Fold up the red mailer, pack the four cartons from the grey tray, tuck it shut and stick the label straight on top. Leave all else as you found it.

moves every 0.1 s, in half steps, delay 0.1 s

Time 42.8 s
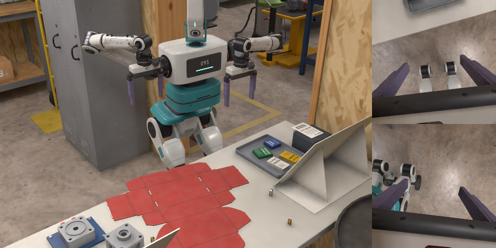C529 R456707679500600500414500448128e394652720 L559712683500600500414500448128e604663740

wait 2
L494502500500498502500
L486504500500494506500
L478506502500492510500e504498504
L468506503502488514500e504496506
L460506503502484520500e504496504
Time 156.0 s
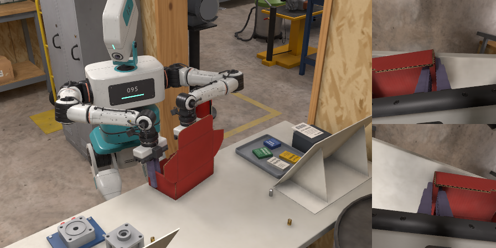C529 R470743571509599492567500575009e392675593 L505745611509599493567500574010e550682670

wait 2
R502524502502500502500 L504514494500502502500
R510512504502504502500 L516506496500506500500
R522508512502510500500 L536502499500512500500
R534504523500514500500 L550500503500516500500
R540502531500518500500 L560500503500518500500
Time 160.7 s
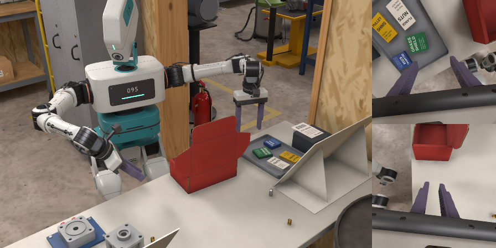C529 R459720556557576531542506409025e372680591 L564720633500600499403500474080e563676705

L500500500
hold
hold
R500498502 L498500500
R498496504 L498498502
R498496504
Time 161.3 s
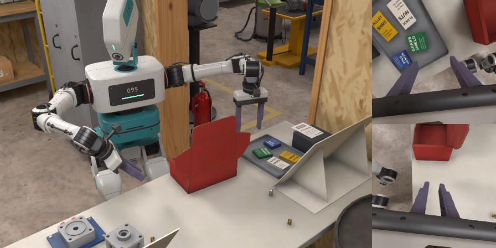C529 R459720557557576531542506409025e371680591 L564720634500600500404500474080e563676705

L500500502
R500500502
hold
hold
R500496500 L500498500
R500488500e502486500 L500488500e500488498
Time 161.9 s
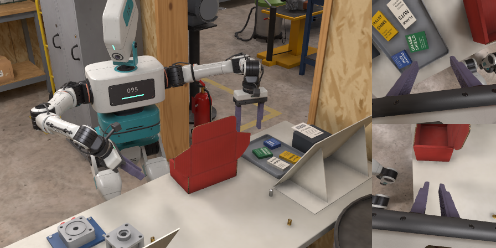C529 R459720557557576531542506409025e370680591 L564720634500600500404500474080e563676705

R500476500e502474500 L500476500e500474498
R500466500e502466500 L498464500e500464498
R500456500e504460500 L498454500e500460498
R500454500e502458500 L500454500e500460498
R500458500e502460500 L500458500e500460498
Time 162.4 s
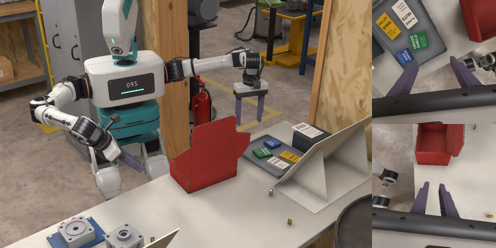C529 R459710557557576531542506409025e371672591 L563710634500600500404500474080e563669705

R500464500e500464500 L500464500e500462498
R500464500e500464500 L500464500e500462498
R500464500e500464500 L500464500e500464500
R500466500e500464500 L500466500e500464500
R500466500e500464500 L500466500e500464498
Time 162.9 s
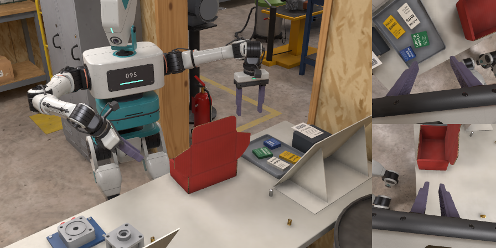C529 R459700557557576531542506409025e371661591 L563700634500600500404500474080e563658705

R500466500e500464500 L500466500e500464498
R500464500e500466500 L500464500e500466498
R500464500e500466500 L500464500e500466498
R500466500e500466500 L500468500e500466500
R500468500e500466500 L500468500e500466500
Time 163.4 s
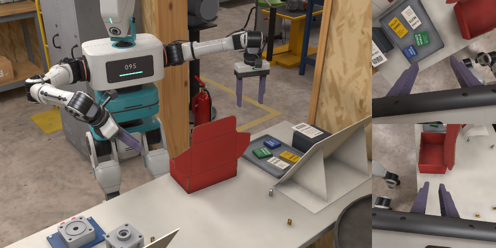C529 R459690557557576531542506409025e371652591 L563690634500600500404500474080e563648705

R500468500e500468500 L500468500e500466500
R500470500e500468500 L500470500e500468500
R500478500e498472498 L500478500e502472500
R500488500e498482498 L500488500e502480502
hold
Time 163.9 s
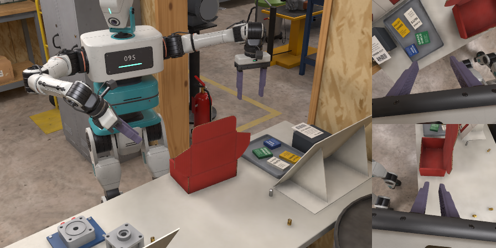C529 R459682557557577531542505409025e371643591 L563682634500600500404500474080e563639705

hold
hold
hold
hold
B507500504
B522500513
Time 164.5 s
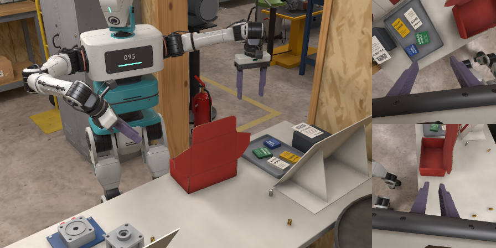C529 R459682557557576531542505409025e371642591 L563682634500600500404500474080e563638706

B537501521
L506506494 B544501525
B540501524
R500498502 B528500518
R498496504 L496496504 B512500508
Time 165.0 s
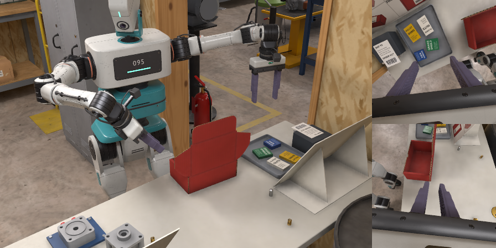C529 R480683542554577536549506413025e387642571 L578683627500600500406500466080e570638699

hold
hold
hold
hold
hold
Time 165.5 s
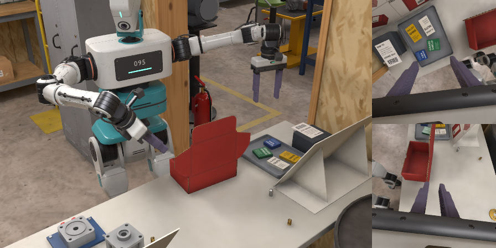C529 R481682541554576536550506413025e390642567 L578682627500600500406500465080e571638698

hold
L500534500
L502568498
L504582498
L502580498
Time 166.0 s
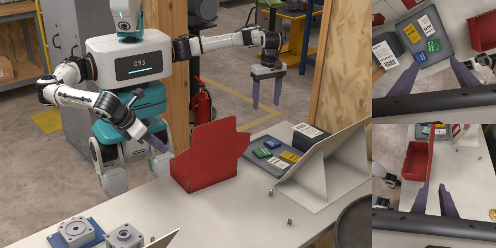C529 R481682541554576536550506413025e390642567 L578692627500600500406500465080e572641699

L500578498
L500578498
L502578498500502500500e502518502
L502578498e502516498
L502578498e502520498
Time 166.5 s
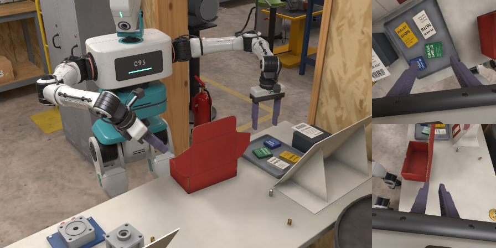C529 R481682541554576536550506413025e390642567 L579714626500600500406500466080e573648701

L502578498e500518500
L502578498
L502574496
L500562498
L500550500
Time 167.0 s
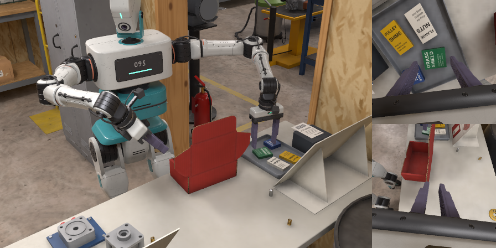C529 R481682541554576536550505413025e390642567 L579736626500600501406500466080e573654699

L500542500
L500534500
L500518500
L500506500
hold
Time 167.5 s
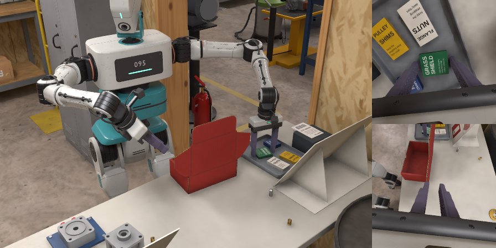C529 R481682541554576536550506413025e390642567 L579745626500600500406500466080e573657698

L500500500500500500474
hold
hold
hold
hold
hold
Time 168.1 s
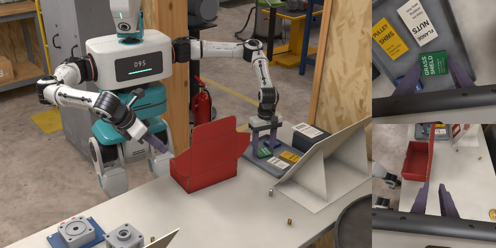C529 R481682541554576536550506413025e390642567 L579745626500600500406500466065e573657698

L500494500
L500474500
L498454498
L494440496
L490434496e500478502
L486430494e500474498
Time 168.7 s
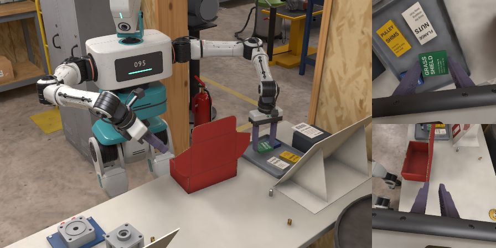C529 R481682541554576536550506413025e390642567 L578736625500600500406500466065e573655699

L484434492e498474496
L490460494e498484496
L498486498e500500498
hold
L500502502
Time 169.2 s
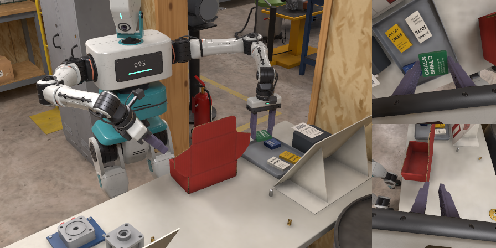C529 R481682541554576536550506413025e390642567 L576722624500600500406500466065e573650699

L492500500
L454494493500490500500
L414490485500482500500
L398492472500482500500
L397494460500486502500e493486442
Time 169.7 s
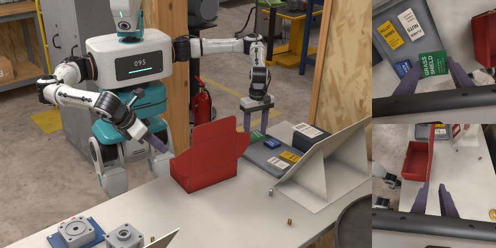C529 R481682541554577536550506413025e390642567 L566722622500600500409500459065e573650697

L393498444500492502500
L391498432500494500500
L393502432
L399502432498498502500e463496405
L403500432498496502500e457492411
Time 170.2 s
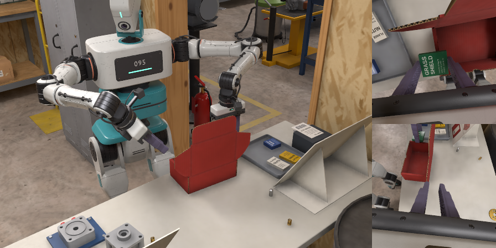C529 R481682541554577536550506413025e390642567 L536721607501600501412501452065e568648674

L405500434e449496411
L409506437e443502415
L419516445498498502500e447506431
L445540461
L472564480
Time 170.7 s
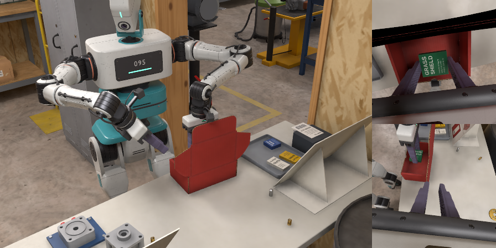C529 R481682541554577536550506413025e390642567 L511723589500600501414500450065e554647649

L490578492
L498580498
L502564500
L502544500500500498510
L500522500500500498509
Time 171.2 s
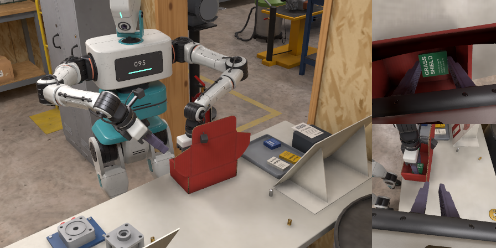C529 R481682541554577536550506413025e390642567 L507742586500600500414500449065e550658645

L500508500
hold
hold
hold
L500490500
